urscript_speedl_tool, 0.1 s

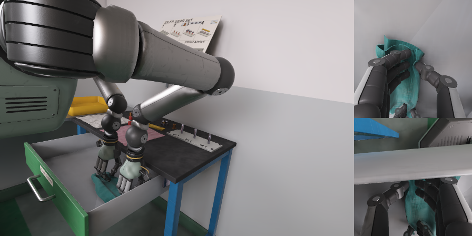R -121 469 591, -3 100 -2, -64 -4 -77, 9, tips 0 -16 145, 23 11 146, 0 11 147, -23 10 147. L -245 469 701, -2 100 -1, 65 2 76, 10, tips 0 14 145, 23 -12 146, 0 -13 146, -23 -12 147. Base. Camera 1153, 3 25 97, 99 -11 0

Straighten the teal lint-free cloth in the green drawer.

speedl(in_tool([0.000, 0.000, 0.000, 0.00, 0.00, 0.00]), a=5) # right
rq_move(254) # right
set_thumb([0.000, 0.018, 0.001]) # right
set_index([0.000, -0.011, 0.001]) # right
set_middle([0.000, -0.013, 0.000]) # right
set_ring([0.000, -0.013, 0.000]) # right
speedl(in_tool([0.000, 0.000, 0.000, 0.00, 0.00, 0.00]), a=5) # left
rq_move(252) # left
set_thumb([0.000, 0.000, 0.000]) # left
set_index([0.000, 0.011, 0.000]) # left
set_middle([0.000, 0.011, 0.000]) # left
set_ring([0.000, 0.011, 0.000]) # left
set_base([0.000, 0.000, 0.00])
